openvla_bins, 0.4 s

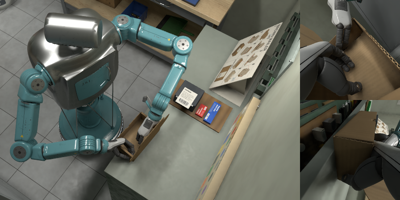R -99 265 1364, 58 73 35, 63 -68 38, 4, tips 15 37 123, 21 56 124, 5 57 124. L -33 179 1423, -8 53 84, 53 -70 49, 37, tips 14 -20 124, 21 -72 126, 4 -73 125. Base. Camera 2209, 8 -47 -88

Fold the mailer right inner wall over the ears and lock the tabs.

126 133 136 132 136 126 0 127 120 132 128 134 130 128 131 129 128 128 128 128 128 128 57 128 127 128 128 128 128 128 128 128 128 128 128
